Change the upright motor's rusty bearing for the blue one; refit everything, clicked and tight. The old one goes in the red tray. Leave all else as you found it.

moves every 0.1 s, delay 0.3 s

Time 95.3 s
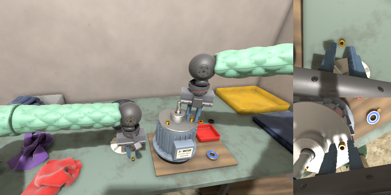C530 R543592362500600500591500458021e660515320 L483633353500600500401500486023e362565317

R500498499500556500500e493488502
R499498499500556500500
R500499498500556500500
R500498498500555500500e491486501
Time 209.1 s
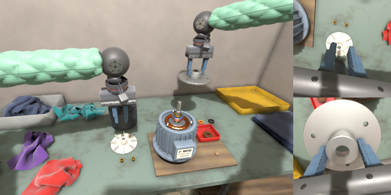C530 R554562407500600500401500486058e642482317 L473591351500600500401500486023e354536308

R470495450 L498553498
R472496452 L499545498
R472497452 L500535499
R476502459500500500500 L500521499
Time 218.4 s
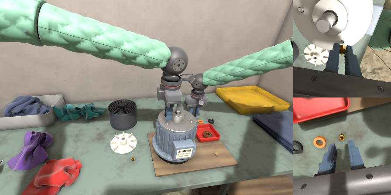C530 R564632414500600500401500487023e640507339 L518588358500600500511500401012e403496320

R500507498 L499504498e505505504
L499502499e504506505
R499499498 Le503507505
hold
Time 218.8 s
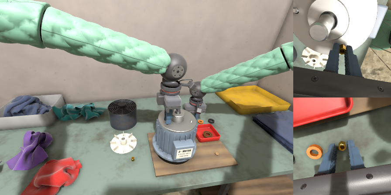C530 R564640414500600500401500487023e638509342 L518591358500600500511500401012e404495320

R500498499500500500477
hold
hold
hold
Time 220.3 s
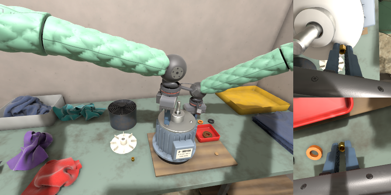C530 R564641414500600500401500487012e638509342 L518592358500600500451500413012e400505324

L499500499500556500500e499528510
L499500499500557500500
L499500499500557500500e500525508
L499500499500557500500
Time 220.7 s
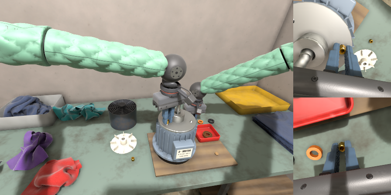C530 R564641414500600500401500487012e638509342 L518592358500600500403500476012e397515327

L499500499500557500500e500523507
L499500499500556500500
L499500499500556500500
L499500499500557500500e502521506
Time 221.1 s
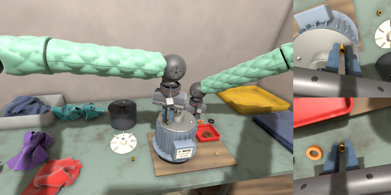C530 R565641414500600500401500487012e638509342 L518592358500600500417500556012e396523329

L499500499500557500500
L499500499500557500500
L499500499501557500500e504519505
L499500499501556500500
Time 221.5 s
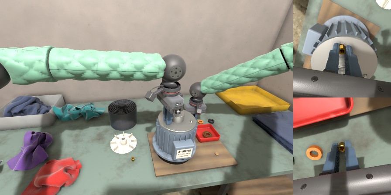C530 R565641414500600500401500487012e638509342 L518592358500600500484500599012e395530331

L499500499500557500500e503516504
L499500499500558500500
L499500498501556500500
L499500498500557500500e502515503
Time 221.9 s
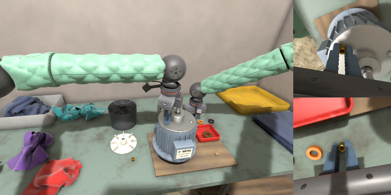C530 R565641414500600500401500487012e638509342 L518592358500600500562500578012e395536332

L499500499500556500500
L499500498500555500500
L499500498500552500500e504513503
L499500499500533500500
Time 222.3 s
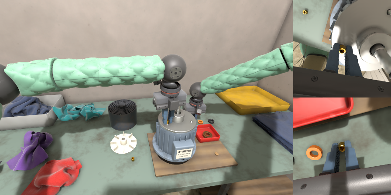C530 R565641414500600500401500487012e638509342 L518592358500600500600500508012e395540332

L499500499500513500500
hold
hold
L499500498500500500510
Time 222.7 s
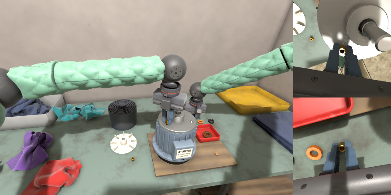C530 R565641414500600500401500487012e638509342 L518592358500600500587500451012e395543333

L499500498500500500509
hold
hold
L500498499500496500500
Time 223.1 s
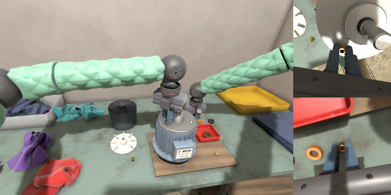C530 R565641414500600500401500487012e638509342 L518592358500600500587500450022e395543333

L500498499500477500500
L500498498500456500500e502495500
L499498498501445500500
L499498498501445500500
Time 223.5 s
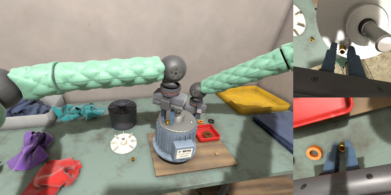C530 R565641414500600500401500487012e638509342 L518593358500600500592500462021e395543333

L499499499500445500500e502494500
L499499499500444500500
L500498499500444500500e504491500
L500498498500445500500
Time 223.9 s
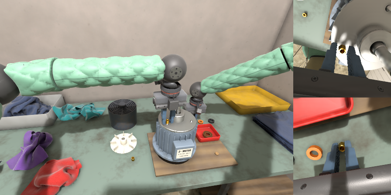C530 R565640414500600500401500487012e638509342 L518592358500600500591500541021e395538332

L499498498500445500500e502490499
L499498498500444500500
L500498499500445500500
L500499499500444500500e504490499
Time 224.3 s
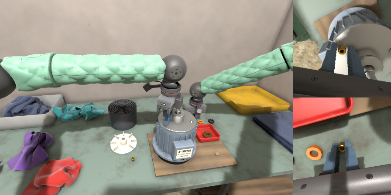C530 R565641414500600500401500487012e638509342 L518592358500600500532500595021e395533331

L499498499500445500500
L499497498500444500500e504487498
L500499498500445500500
L500498499501443500500e505486498
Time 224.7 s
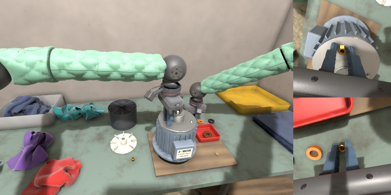C530 R565640414500600500401500487012e638509342 L518592358500600500461500592021e396528330

L499498499501444500500
L499498498500444500500e507486498
L500499498500444499500
L500498499500444500500e508484497
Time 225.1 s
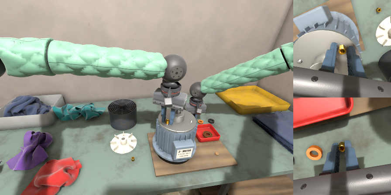C530 R565641414500600500401500487012e638509342 L518592358500600500403499524021e397519328

L499498498500444500500
L499498499500444500500e509482496
L500498498501444500500
L499498499501445500500e511481495
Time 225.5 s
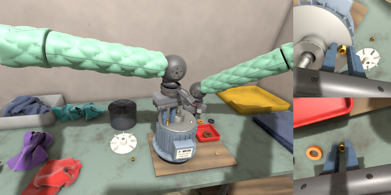C530 R565641414500600500401500487012e638509342 L518592358500600500416499446021e399510326

L499498498500451499500
L499498499500459499500
L499499499500476500500
hold
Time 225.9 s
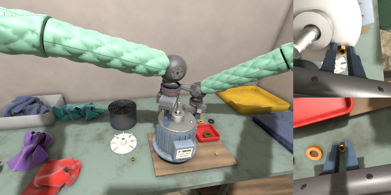C530 R565641414500600500401500487012e638509342 L518592358500600500479500402021e402501322

L500499498500499500500
L500498498500500500479
hold
hold
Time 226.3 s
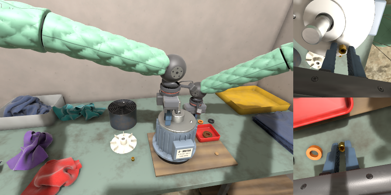C530 R565641414500600500401500487012e638509342 L518592358500600500500500400021e403498321

hold
hold
hold
hold
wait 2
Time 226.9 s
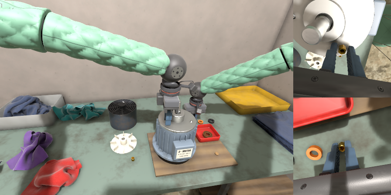C530 R565641414500600500401500487012e638509342 L518592358500600500500500400012e403498322

hold
L499499499500523500500e499514507
L499499499500546500500
L499499499500555500500e494530512
L499499499500555500500
L499499499500555500500e496529511
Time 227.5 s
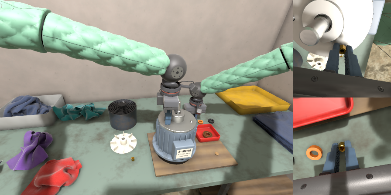C530 R564641414500600500401500487012e638509342 L518592358500600500478500403012e401502323

L499499499500555500500
L499499499500556500500e497526509
L500499499500557500500
L500499499500557500500e499525508
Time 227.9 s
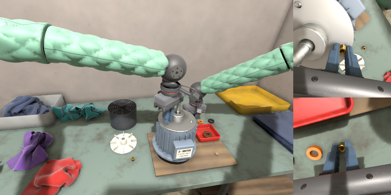C530 R564641414500600500401500487012e638509342 L518592358500600500414500449012e398512326

L499499499500556500500
L499499498500556500500e500523507
L499499499500555500500
L499499499500556500500e502521506
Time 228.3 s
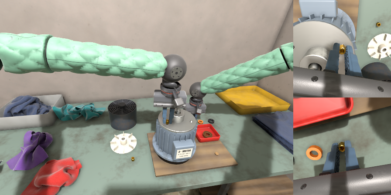C530 R565641414500600500401500487012e638509342 L518592358500600500404500529012e396521329

L499499498500556500500
L500499498500556500500e501519505
L499499499500556500500
L499499499500557500500e504517505
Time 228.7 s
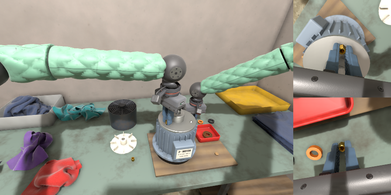C530 R565641414500600500401500487012e638509342 L518592358500600500456500590012e395528330

L499499498500557500500
L499499498500555500500
L499499499500555500500e504516504
L500499498500556500500
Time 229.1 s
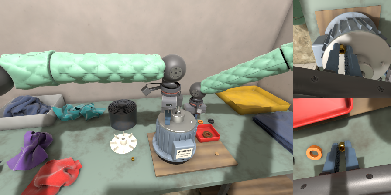C530 R565641414500600500401500487012e638509342 L518592358500600500527500596012e395533331

L500499498500557500500e503512503
L499499498500555500500
L499499498500556500500
L499499498500555500500e504514503
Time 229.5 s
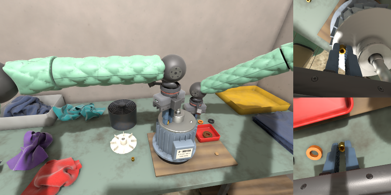C530 R565641414500600500401500487012e638509342 L518592358500600500593500537012e395539332

L499499498500552500510
L500499498500532500509
hold
hold
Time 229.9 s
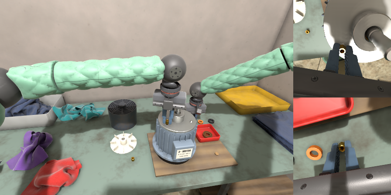C530 R565640414500600500401500487012e638509342 L518592358500600500591500458012e395543333

hold
hold
L499498499
hold
hold
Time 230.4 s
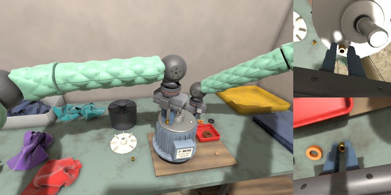C530 R565640414500600500401500487012e638509342 L518592358500600500581500442021e395544333

hold
L500499498501477500500
L500499498501455500500e501495500
L499498499500446500500
L499498499500445500500e502493500
L499498499500443500500
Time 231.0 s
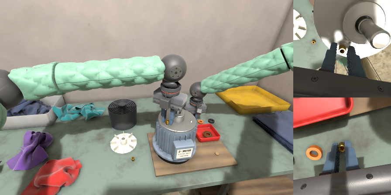C530 R565640414500600500401500487012e638509342 L518592358500600500588500452021e395544333

L500498498500444500500e503492500
L499499498500443500500
L500498499500445500500e504492500
L499498499500444500500
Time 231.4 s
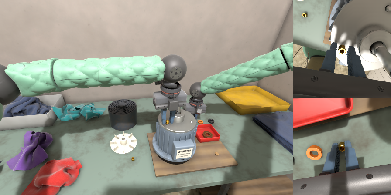C530 R565641414500600500401500487012e638509342 L518592358500600500591500541021e395538332

L499498498500444500500e502491499
L499499498500445500500
L500498499501444500500e504489499
L500499499500443500500
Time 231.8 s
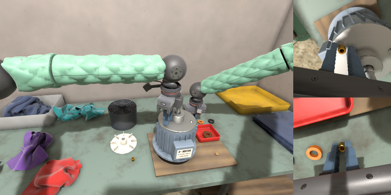C530 R565641414500600500401500487012e638509342 L518592358500600500532500595021e395533331

L500498498500444500500e505488499
L499498498500445500500
L499498499500445500500e505487498
L499499499500444500500
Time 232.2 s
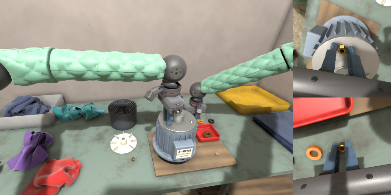C530 R565641414500600500401500487012e638509342 L518592358500600500452500588021e396527330

L500498499501444500500
L500498498500444500500e506486498
L500498498500445499500
L499498499500444500500e507484497
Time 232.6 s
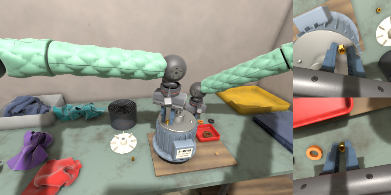C530 R565640414500600500401500487012e638509342 L518592358500600500403500524021e397519328

L499499498500444500500
L499498498501443500500e510482496
L500498498501445500500
L500498499500451500500e511483496
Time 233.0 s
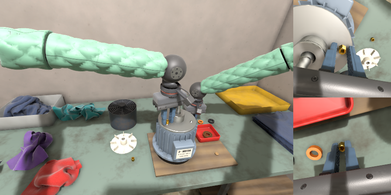C530 R565641414500600500401500487012e638509342 L518592358500600500416500446021e399511326

L499499499500459499500
L499499499500475500500
L499498498500491500500
L499498499
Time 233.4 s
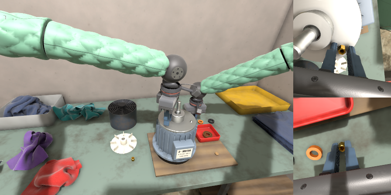C530 R565641414500600500401500487012e638509342 L518592358500600500476500403021e402501323

L499498499500501500479
L499499499500501500500
L500499498
hold
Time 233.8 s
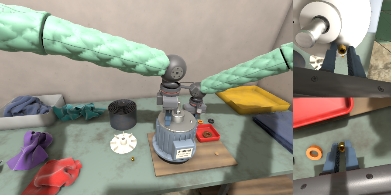C530 R565641414500600500401500487012e638509342 L518592358500600500490500400021e402501322

hold
hold
L500499499500523500500
L500499499500545500500e495527511
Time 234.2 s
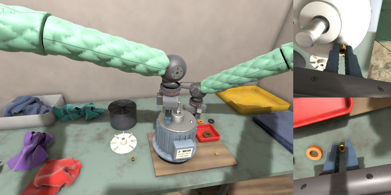C530 R565641414500600500401500487012e638509342 L518592358500600500490500401012e402501322

L500499499500555499500e494529511
L500499498500556499500
L500499498500557500500e496529510
L500499498500557500500
